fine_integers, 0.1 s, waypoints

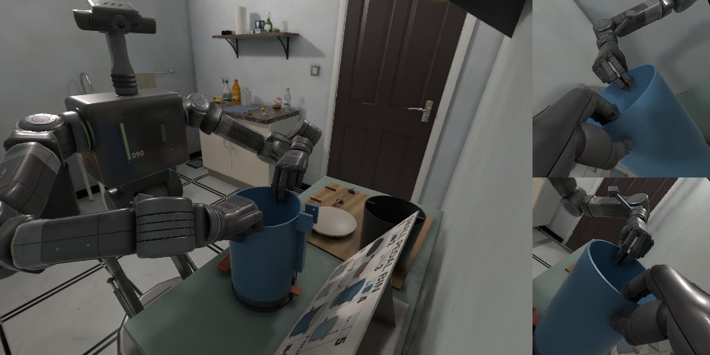R 526 -57 1045, -6 39 -92, -6 92 40, 0, tips 16 39 124, 25 53 125, 7 53 125, -10 41 57, -21 40 53. L 496 111 1044, 12 -44 -89, -27 85 -46, 0, tips 14 -38 124, 23 -52 124, 4 -54 125, -10 -43 56, -22 -42 51. Base. Camera 825 -353 1383, -56 70 -44, 78 63 1
52622,-5720,104508,1156,-30281,-6251,0,1575,3949,12369,2474,5254,12516,720,5343,12499,-952,4059,5734,-2135,4035,5254,49628,11085,104425,-4553,29658,-7263,0,1429,-3819,12361,2318,-5206,12438,441,-5352,12521,-998,-4310,5618,-2204,-4224,5093,0,0,0

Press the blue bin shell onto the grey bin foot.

52537,-5789,103789,1132,-30273,-6292,0,1825,6141,11388,2102,4105,12023,544,4307,11906,-1033,4232,5617,-2083,3993,5282,49585,11070,103656,-4543,29621,-7397,0,1826,-6210,11337,2101,-4249,12067,498,-4018,11729,-1014,-4293,5607,-2155,-4183,5122,-29,91,3
